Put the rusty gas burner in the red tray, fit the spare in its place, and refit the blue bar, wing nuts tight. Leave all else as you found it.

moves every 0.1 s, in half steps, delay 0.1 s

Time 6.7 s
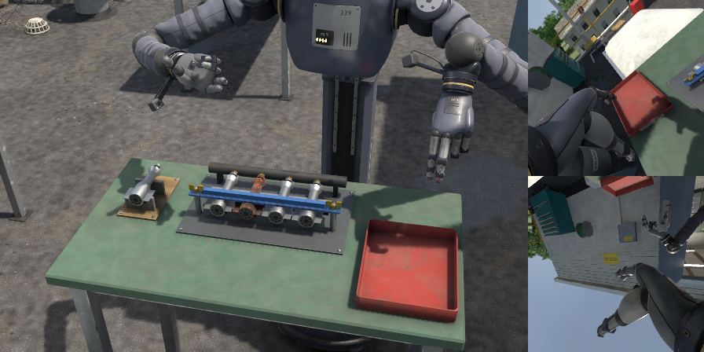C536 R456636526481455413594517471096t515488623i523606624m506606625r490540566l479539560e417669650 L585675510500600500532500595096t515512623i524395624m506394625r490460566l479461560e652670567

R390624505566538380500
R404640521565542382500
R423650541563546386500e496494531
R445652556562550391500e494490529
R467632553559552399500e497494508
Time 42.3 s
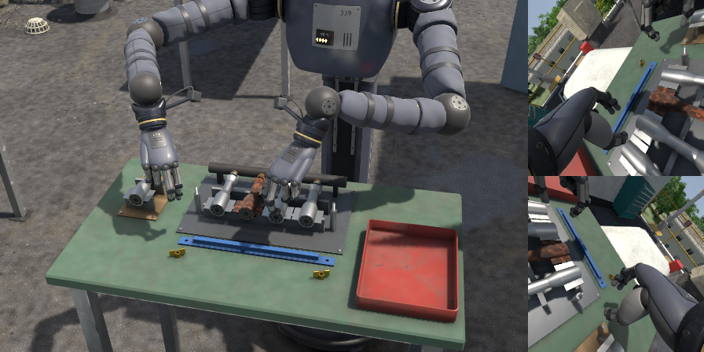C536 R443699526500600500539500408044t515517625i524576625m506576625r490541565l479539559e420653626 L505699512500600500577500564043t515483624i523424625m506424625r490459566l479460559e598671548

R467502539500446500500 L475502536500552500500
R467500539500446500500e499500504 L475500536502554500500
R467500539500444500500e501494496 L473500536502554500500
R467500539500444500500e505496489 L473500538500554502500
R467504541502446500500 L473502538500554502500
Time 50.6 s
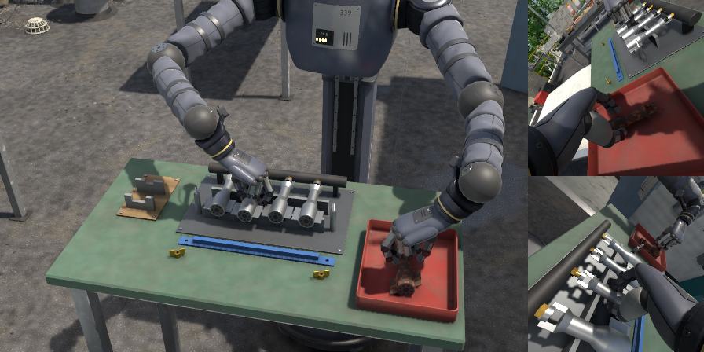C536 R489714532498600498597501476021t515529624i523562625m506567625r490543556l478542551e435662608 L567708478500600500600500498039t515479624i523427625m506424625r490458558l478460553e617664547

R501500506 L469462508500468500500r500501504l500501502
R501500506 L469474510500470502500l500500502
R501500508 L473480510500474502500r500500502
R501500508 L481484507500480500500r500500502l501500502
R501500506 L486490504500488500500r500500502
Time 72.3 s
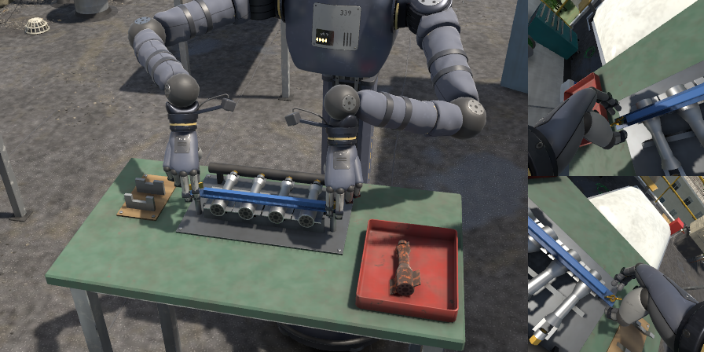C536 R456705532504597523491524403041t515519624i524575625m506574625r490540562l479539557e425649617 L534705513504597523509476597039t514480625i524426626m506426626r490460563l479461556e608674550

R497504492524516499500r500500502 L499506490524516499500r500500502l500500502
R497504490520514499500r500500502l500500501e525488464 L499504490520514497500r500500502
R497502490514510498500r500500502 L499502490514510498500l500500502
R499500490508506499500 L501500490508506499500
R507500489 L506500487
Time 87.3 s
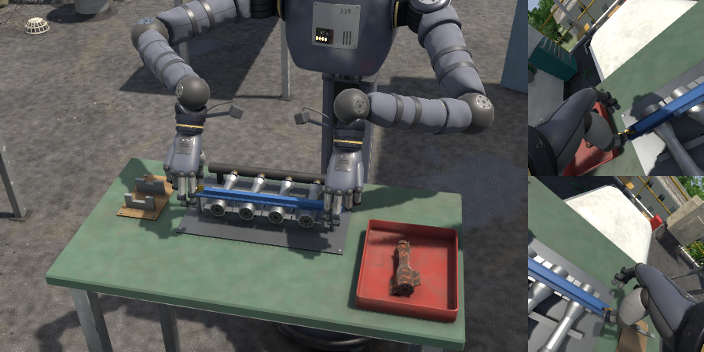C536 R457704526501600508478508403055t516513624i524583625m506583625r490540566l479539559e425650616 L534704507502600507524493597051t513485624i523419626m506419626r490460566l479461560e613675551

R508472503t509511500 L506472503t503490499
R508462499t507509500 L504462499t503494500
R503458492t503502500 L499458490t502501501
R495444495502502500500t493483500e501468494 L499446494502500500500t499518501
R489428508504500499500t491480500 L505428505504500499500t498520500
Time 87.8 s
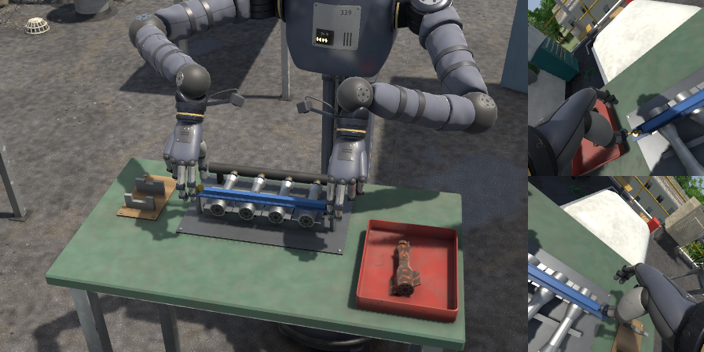C536 R458694525501600508477508403061t523517625i524594625m506593625r490540566l479539559e424645617 L534694506502600507523493597062t517483625i523407626m506407626r490460566l479461560e613671549

R485426536506500497500t492483499 L518426530508500497500t498516500
R483436565508500497500 L532434554510500497500e519470493
R480450573510500499500 L535448564510500497500t500503500e529462494
R483456569510500499500t499499500 L533456560508500497500e538454495
R487470552508500497500 L524470545508500499500e530458496
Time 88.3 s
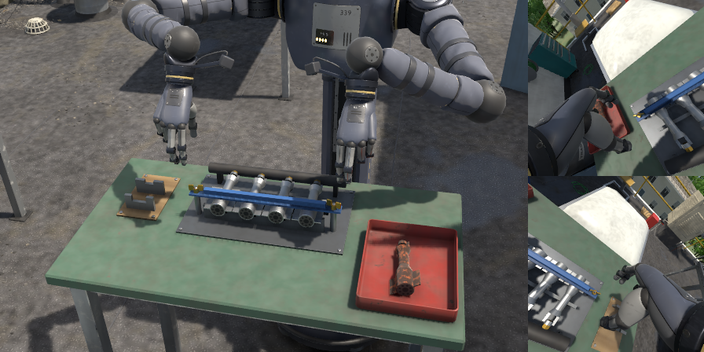C536 R453678541503599514477514404078t515500624i524594625m506593625r490540566l479539559e419638628 L542678519504599514523486596078t515499625i523407626m506407626r490460566l479461560e618661547

R491480534506500497500 L518482530e522472499
R494490517 L508492515e508482499
L503496504
hold
hold
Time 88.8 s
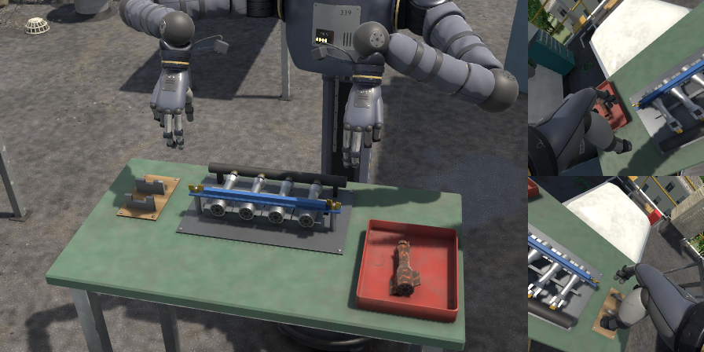C536 R452675545504599516477517404078t515500624i524594625m506593625r490540566l479539559e417637631 L544675523504599516523484596078t515499625i523407626m506407626r490460566l479461560e621657546

hold
hold
hold
hold
hold
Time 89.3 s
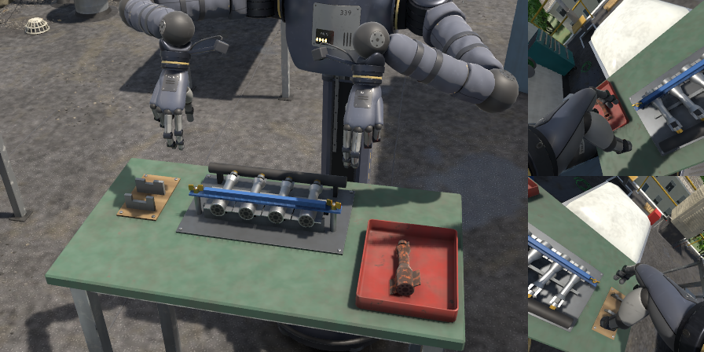C536 R452675545504599516477517404078t515500624i524594625m506593625r490540566l479539559e417637631 L544675523504599516523483596078t515499625i523407626m506407626r490460566l479461560e621657546

hold
hold
hold
hold
hold
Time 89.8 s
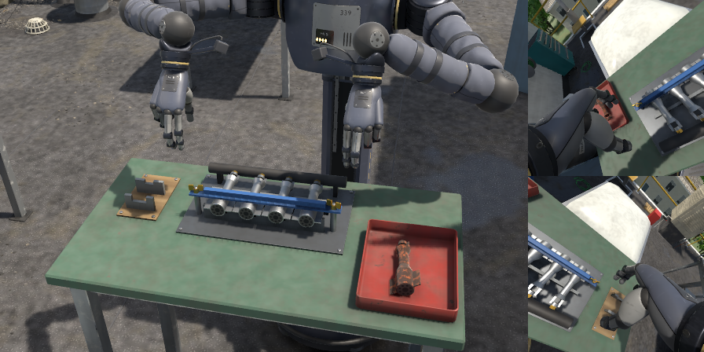C536 R452675545504599516477517404078t515500624i524594625m506593625r490540566l479539559e417637631 L544675523504599516523483596078t515499625i523407626m506407626r490460566l479461560e621657546

done
